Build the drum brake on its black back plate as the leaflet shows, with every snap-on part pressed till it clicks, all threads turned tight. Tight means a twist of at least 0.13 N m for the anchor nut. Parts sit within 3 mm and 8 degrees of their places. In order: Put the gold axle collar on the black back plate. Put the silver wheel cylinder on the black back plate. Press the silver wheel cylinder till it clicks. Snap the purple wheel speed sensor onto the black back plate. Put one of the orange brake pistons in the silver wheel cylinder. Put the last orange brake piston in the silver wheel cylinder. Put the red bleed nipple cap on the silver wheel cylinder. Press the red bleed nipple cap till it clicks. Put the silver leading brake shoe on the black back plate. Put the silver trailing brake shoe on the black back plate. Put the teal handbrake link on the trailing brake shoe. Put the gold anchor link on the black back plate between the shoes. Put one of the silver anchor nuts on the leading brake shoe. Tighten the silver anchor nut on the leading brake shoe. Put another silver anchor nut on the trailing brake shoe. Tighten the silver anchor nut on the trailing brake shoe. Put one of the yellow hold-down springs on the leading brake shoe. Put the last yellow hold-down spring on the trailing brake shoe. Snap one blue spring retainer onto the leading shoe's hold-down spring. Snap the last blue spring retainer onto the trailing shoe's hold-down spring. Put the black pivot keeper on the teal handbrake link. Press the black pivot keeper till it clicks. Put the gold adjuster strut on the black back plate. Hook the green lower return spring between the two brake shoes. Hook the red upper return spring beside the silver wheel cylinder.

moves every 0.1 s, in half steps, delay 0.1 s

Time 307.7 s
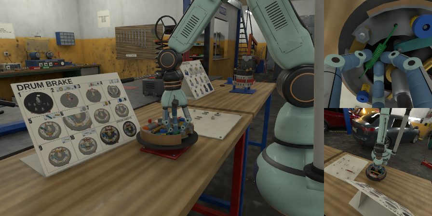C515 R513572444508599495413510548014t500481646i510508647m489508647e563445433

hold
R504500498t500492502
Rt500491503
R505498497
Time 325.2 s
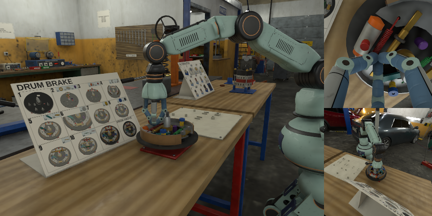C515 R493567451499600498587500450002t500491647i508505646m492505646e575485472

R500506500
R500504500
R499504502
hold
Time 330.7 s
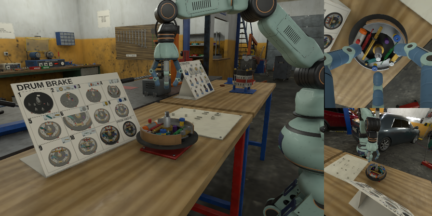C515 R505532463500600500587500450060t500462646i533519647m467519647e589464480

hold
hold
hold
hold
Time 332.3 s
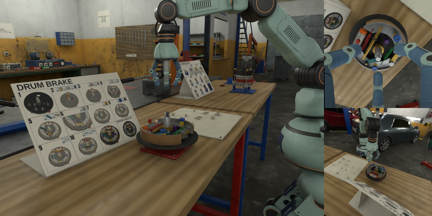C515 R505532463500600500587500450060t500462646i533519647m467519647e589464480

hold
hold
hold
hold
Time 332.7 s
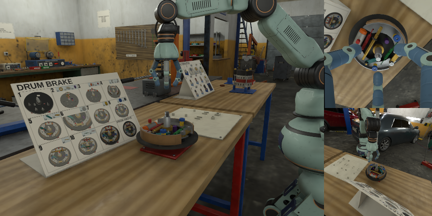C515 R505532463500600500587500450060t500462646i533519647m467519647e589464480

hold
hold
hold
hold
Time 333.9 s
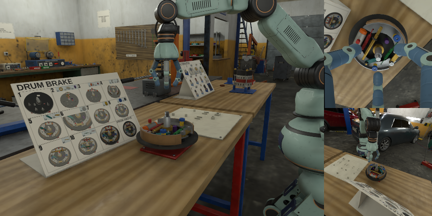C515 R505532463500600500587500450060t500462646i533519647m467519647e589464480

hold
hold
hold
hold
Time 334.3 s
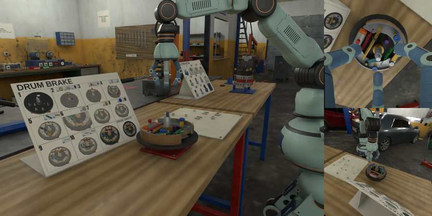C515 R505532463500600500587500450060t500462646i533519647m467519647e589464480

hold
hold
hold
hold
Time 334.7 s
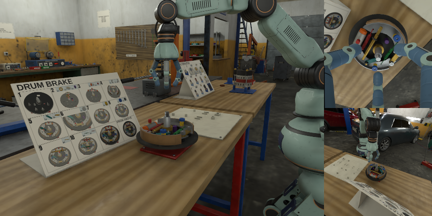C515 R505532463500600500587500450060t500462646i533519647m467519647e589464480

hold
hold
hold
hold
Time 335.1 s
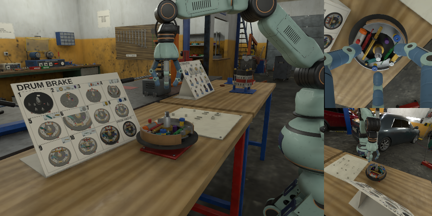C515 R505532463500600500587500450060t500462646i533519647m467519647e589464480

done
